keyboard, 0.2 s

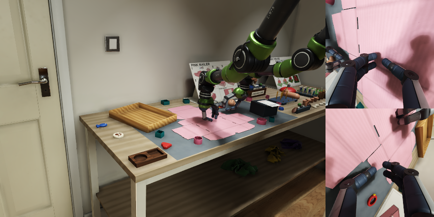R 398 432 1335, -68 73 -8, -73 -68 -8, 13, tips 0 -16 145, 12 14 147, -12 14 147. L 288 452 1198, 45 84 31, -69 54 -48, 10, tips 0 13 145, 12 -14 146, -12 -14 146. Base. Camera 1277, 1 32 95, 100 -3 0

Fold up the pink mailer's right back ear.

R> d1 f12 w2 x1 L> f2 w1 z13 thumb 0 1 0
